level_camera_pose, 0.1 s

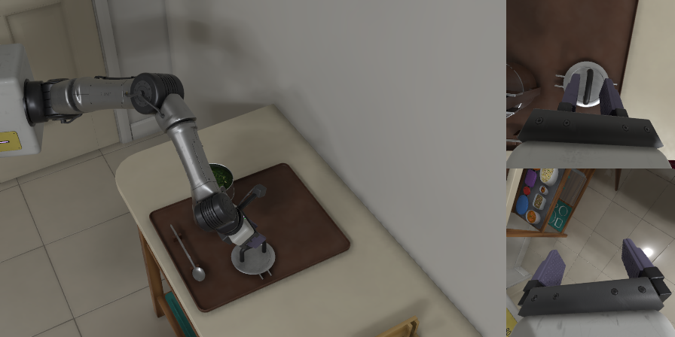R -696 1174 871, 55 83 -6, -32 14 -94, 94. L -1 1272 1027, 51 82 27, 47 1 -88, 35. Base. Camera 1372, 0 71 70, 100 0 0
R326793468555583494468514406094 L500818507551582527547501412035 B500500500

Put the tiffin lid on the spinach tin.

L500819507
